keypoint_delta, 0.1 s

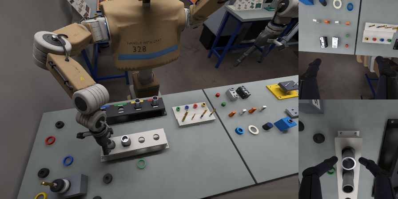R -171 606 199, 0 100 0, -17 0 99, 50, tips 0 -33 146, 0 33 147. L 499 404 535, 0 100 0, -95 0 -31, 126, tips 0 75 146, 0 -74 147. Base. Camera 738, 2 81 59, 100 -2 0

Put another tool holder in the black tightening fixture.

R500522500501499495499500504t500500500i500500500 L500500500 B500500500
